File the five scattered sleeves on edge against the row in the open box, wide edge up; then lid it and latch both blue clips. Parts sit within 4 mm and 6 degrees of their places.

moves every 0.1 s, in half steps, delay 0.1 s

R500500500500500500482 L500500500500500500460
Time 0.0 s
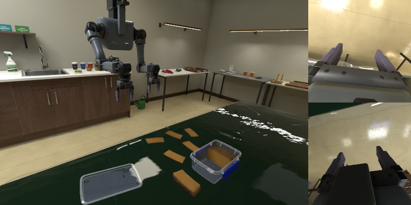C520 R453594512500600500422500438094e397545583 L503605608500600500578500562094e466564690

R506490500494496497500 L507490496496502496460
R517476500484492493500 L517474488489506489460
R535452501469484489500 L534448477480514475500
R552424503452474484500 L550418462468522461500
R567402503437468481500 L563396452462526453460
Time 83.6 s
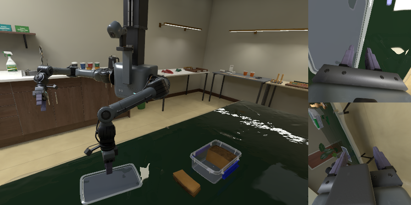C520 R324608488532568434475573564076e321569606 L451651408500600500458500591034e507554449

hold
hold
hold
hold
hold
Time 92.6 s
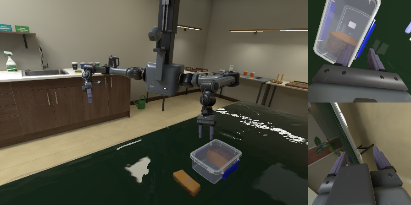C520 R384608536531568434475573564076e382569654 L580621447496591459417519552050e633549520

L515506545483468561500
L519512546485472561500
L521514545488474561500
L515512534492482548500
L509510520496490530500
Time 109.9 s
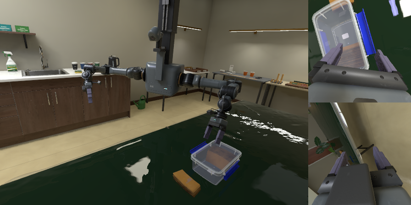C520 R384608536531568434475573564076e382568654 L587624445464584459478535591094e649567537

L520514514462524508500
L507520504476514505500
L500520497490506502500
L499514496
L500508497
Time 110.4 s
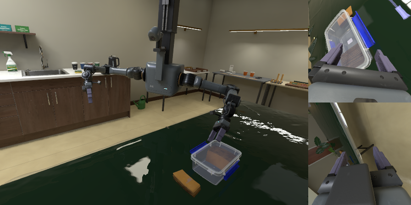C520 R384608536531568434475573564076e382568654 L591627448450567445493560580094e656579555

L500504500
hold
hold
L496504496
L491510492e498486490
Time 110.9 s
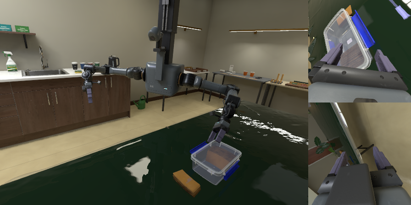C520 R384608536531568434475573564076e382568654 L591628448450567445493560580094e656579555

L487516485e497476483
L484522482e494474475
L483522480e492478473
L484520485
L490514490501498504500
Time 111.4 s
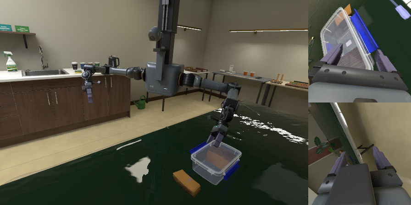C520 R384608536531568434475573564076e382569654 L587633443450567445493560580094e654574549

L496504493503494506500
L501500499507490507500
L504496501511486511500
L506494503512484514500
L507494501512484514500
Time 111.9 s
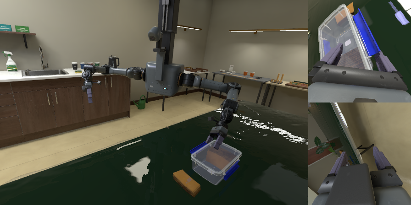C520 R384608536531568434475573564076e382569654 L587634442450567445482553582094e654573547

L507494501513484513500
L508492500513484513500
L510492498512484514500
L511492497512484514500
L510490498514484514500
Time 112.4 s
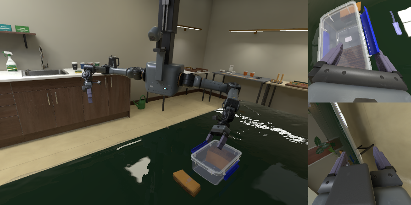C520 R384608536531568434475573564076e382569654 L589632442449567445463540584094e654573549

L507488498516484515500
L500486500517484517500
L492486503519484518500
L477486503520484519500
L468486505520484519500
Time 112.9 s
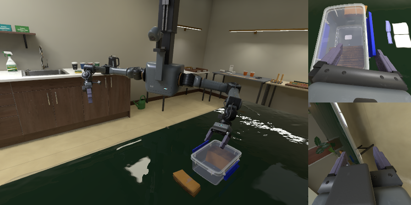C520 R384608536531568434475573564076e382569654 L589629443447567448445519581094e654573548

L468488505519484518500
L472494503514486514500
L479498502509492508500
L487502502504496504500
L496502501503498503500
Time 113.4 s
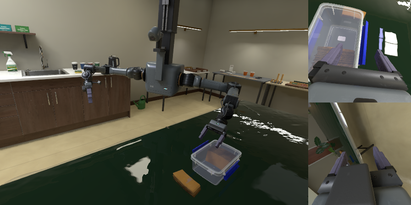C520 R384608536531568434475573564076e382569654 L582627443444567451434501576094e653572545

hold
L500500500
hold
L500500500500500500460
L501500499500500500460
L501500499500500500460
hold
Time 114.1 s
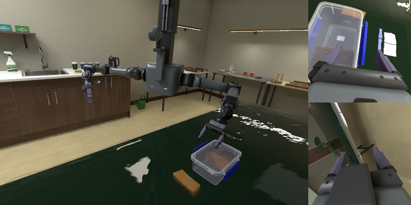C520 R384608536531568434475573564076e382569654 L582627443444567451434500575094e653572545

hold
L500500500500500500460
L500500500500500500460
L500500500500500500460
L500500500500500500460
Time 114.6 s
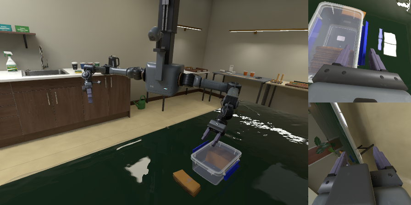C520 R384608536531568434475573564076e382569654 L582627443444567451434500575054e653572545

L500500500500500500460
L500500500500500500469
hold
hold
hold
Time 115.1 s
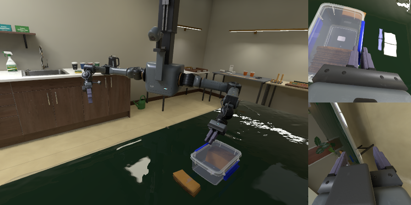C520 R384608536531568434475573564076e382569654 L582626443444567451434500575014e653572545

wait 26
L500504503501500499536
hold
hold
hold
L500502500501500501500
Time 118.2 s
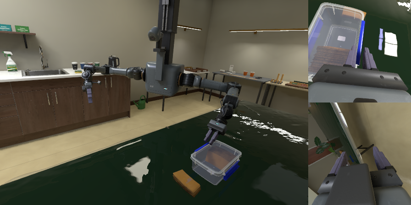C520 R384608536531568434475573564076e382569654 L582627443445567451434501575029e653572545

L499500499
hold
hold
L500498500
L500492500
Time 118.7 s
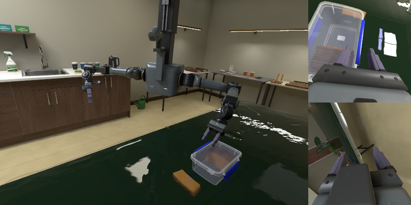C520 R384608536531568434475573564076e382569654 L582627443444567451434500575050e653572545

L501480499
L506466497499502499500
L518462487497508497500
L536466471493516493500
L556478457489524492500
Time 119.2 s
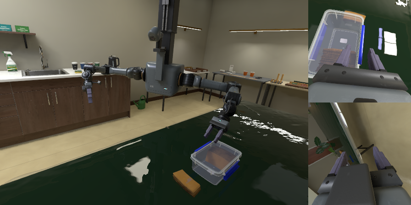C520 R384608536531568434475573564076e382569654 L585620441443567452437502578050e653571545

L574490444486530489500
L582498438484534488500
L584502436483536486500e459468433
L584504436481536488500e445460422
L581502439481532490500e431460416
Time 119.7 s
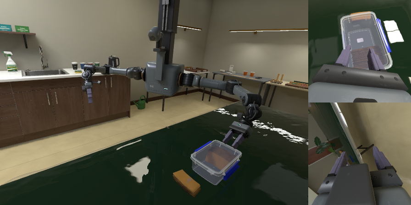C520 R384608536531568434475573564076e382568654 L605618426437567461465520591050e646565532

L577502444483528492500e417476414
L568512449486524492500e412506418
L552522461487520493500e423542436
L528530480493514496500e454550464
L513530493497506497500e479538485
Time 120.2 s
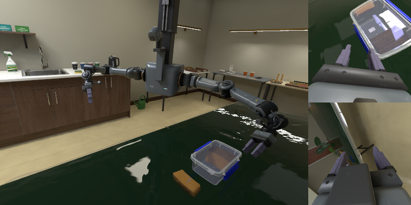C520 R384608536531568434475573564076e382569654 L622621413433567468489534593050e624564510

L507516498e493516496
L504506499
hold
hold
L500508500499502499500
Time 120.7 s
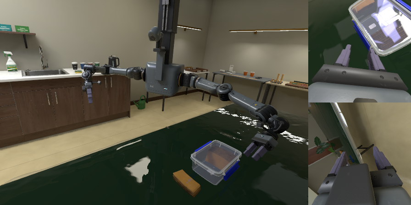C520 R384608536531568434475573564076e382569654 L624624412433567468491535593050e622569508

L499520499496504499500
L497538497491506497500
L497552497490508496500
L493556499490510496500
L487554499490510496500
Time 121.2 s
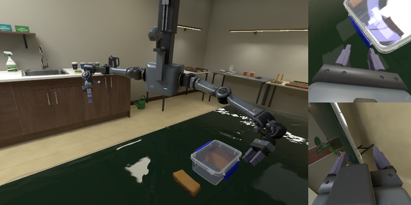C520 R384608536531568434475573564076e382569654 L623633412433567468497541591050e621574508

L483544500493508496500
L480532500494506497500
L480522497
L482516499499500499500
L486508500
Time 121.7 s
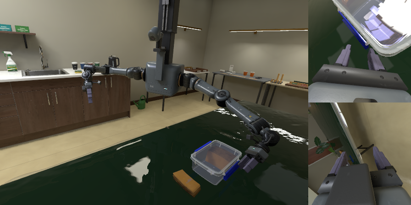C520 R384608536531568434475573564076e382569654 L618643412433567468503545589050e620580508

L493500502
L497494500
L499490499500498500500
L503492497501494501500
L508496494504490501500
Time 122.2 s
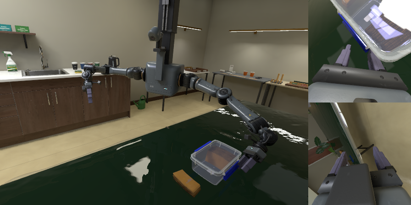C520 R384608536531568434475573564076e382569654 L616642412433567467502546589050e623576510

L511498491507486504500
L513500487509482506500
L515500487511476505500
L517500488513472507500
L518496490516466510500
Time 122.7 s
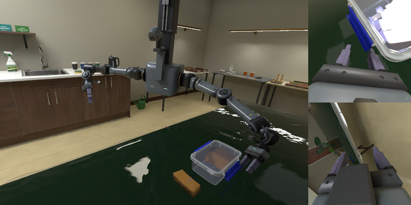C520 R384608536531568434475573564076e382569654 L620642409436567462485538591050e622577509

L518494493519464512500
L520490497519468512500
L520486503516474512500
L524480510514480511500
L529472517514484511500e504488501
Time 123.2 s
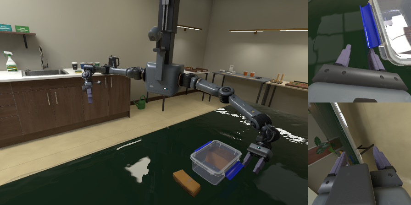C520 R384608536531568434475573564076e382569654 L625639408441567455455520587050e626574512

L527462518520482514500e500482500
L520454519527476521500e504476501
L515452522534466525500e509472506
L507454524537462525500
L502464518530470521500
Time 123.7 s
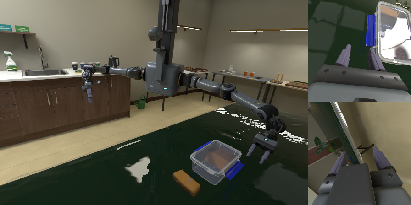C520 R384608536531568434475573564076e382568654 L631628414440567456434489574050e628569513

L499478513520482514500
L497490506510492507500
L499498501
L500500500500500500500
hold
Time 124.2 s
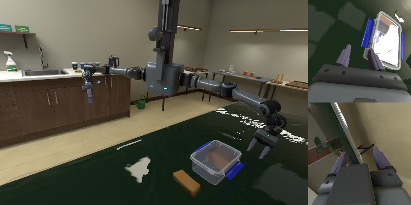C520 R384608536531568434475573564076e382568654 L631624416439567457427474563050e629565514

hold
L496502501503496503540
L490502504509492506540
L483502509517486511540
L478502512526478517540
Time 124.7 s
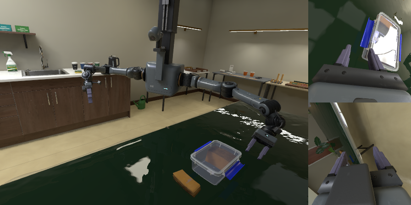C520 R384608536531568434475573564076e382568654 L629624417439567458425469559054e630565515

L473504513529476519533
L472504515529476519500
L471502513529474519500
L472504515530474518500
L471508513526480514500
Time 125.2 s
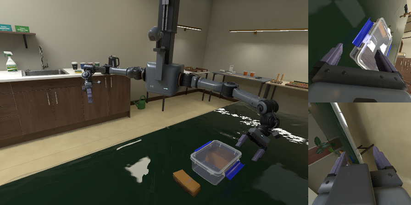C520 R384608536531568434475573564076e382568654 L622625420437567461423443528094e633567518

L469512509519486512500
L465516502510492507500
L466522498504496501500
L469526492
L472528489
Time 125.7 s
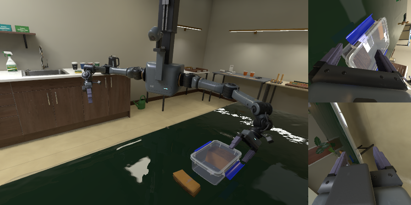C520 R384608536531568434475573564076e382568654 L613629421436567463425435513094e637570521

L474526486
L479522488
L484516490
L490510493496504499500
L497504497493508496500
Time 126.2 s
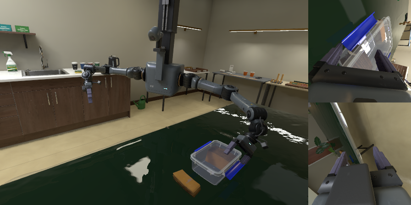C520 R384608536531568434475573564076e382568654 L607635418436567463425436514094e635572519

L503500500489512495500
L504496501486514492500
L506494503486514492500
L504494504486514492500
L504494504486516492500
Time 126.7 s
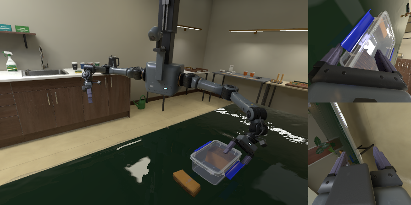C520 R384608536531568434475573564076e382568654 L608635419436567463423443530094e635572519

L503494506486516492500
L503492506486516492500
L503492508484516490500
L502492510484514490500
L500494511486514492500
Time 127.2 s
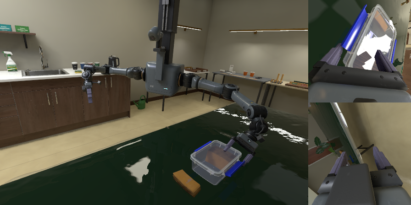C520 R384608536531568434475573564076e382568654 L609633420436567463425455549094e637571521

L499492510484514493500
L499490507481514490500
L500488503481512488500
L500486494480510486500
L501484484477510486500
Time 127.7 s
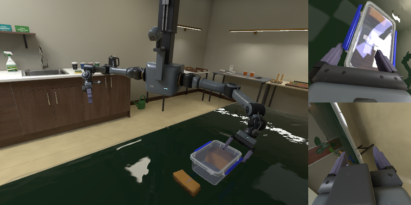C520 R384608536531568434475573564076e382568654 L609630422438567460428472564094e641570526

L500486475479510485500
L497486466479508485500
L497490466481508485500
L498496470484508488500
L500500480490508493500
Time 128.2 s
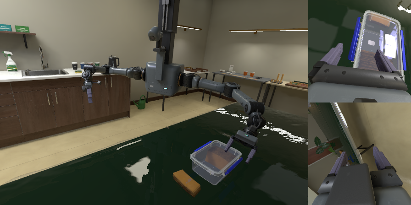C520 R384608536531568434475573564076e382568654 L608627415444567452432495573094e640569525

L500502489496504496500
hold
hold
hold
L500502500500502500460
L500500500500502500460
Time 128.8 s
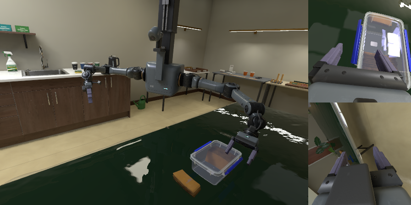C520 R384608536531568434475573564076e382568654 L608627412444567451434500575094e638569523

L500500500500500500460
L500500500
L500500500500500500460
L500500500500500500460
L500500500500500500460
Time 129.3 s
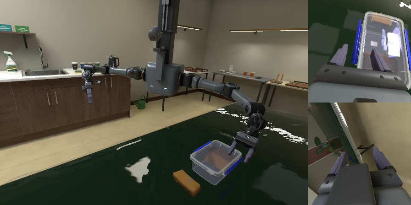C520 R384608536531568434475573564076e382568654 L608627412444567451434500576060e638569522

L500500500500500500460
L500500500500500500460
L499500501500500500470
hold
hold
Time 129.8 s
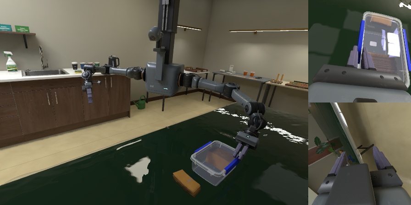C520 R384608536531568434475573564076e382568654 L608626412444567451435500576015e638569523

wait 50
L500504500499500499536
hold
hold
hold
hold
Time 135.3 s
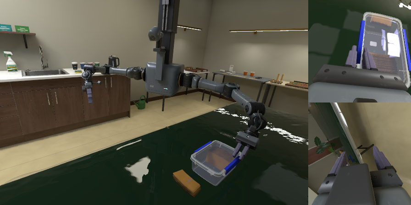C520 R384608536531568434475573564076e382568654 L608627412444567451434500576028e638569523

L500500500500500500500
hold
L500494500
L500488500
L497476503
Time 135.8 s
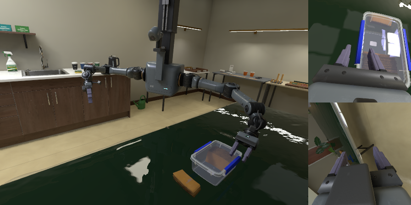C520 R384608536531568434475573564076e382568654 L608626412444567451435500576050e638569523

L496464507
L492452520
L488446533
L484442540
L481440543
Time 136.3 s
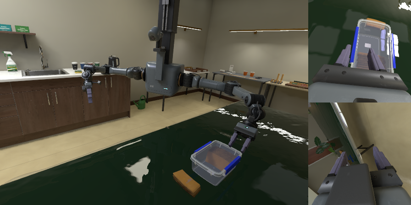C520 R384608536531568434475573564076e382568654 L606614418444567451434500575050e642567527

L481440543
L482444541
L486458531
L490474519
L494488509
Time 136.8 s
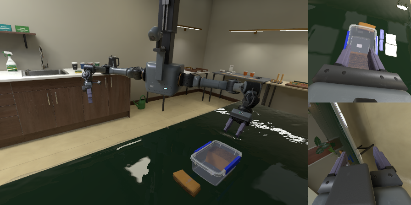C520 R384608536531568434475573564076e382568654 L602600428444567451434500575050e648565535

hold
hold
hold
hold
hold
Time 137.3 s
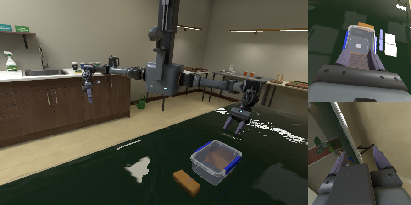C520 R384608536531568434475573564076e382568654 L601599428444567451434500576050e648565536

hold
hold
hold
hold
hold
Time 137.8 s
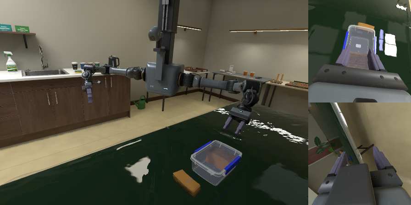C520 R384608536531568434475573564076e382568654 L601600428444567451435500576050e648565536

done
